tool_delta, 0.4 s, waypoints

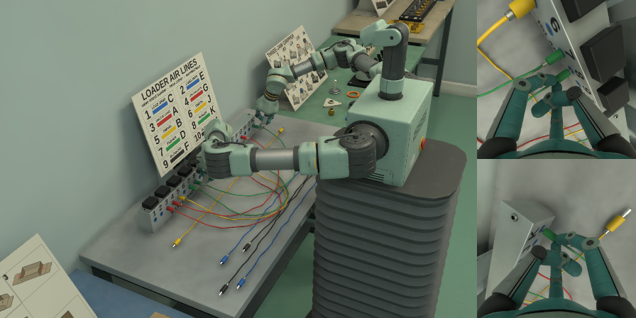R 32 1105 1980, -31 94 17, 82 35 -46, 14, tips 0 28 101, 7 4 143, -8 3 143. L -185 1106 1588, -31 94 17, -82 -35 46, 14, tips 0 -28 100, 8 -4 143, -8 -4 143. Base. Camera 1160, -3 54 84, 100 5 0

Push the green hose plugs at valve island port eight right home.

R500478503501500500501t500500500i483493489m517494489 L500522503499500500501i483507489m517505489 B500500500
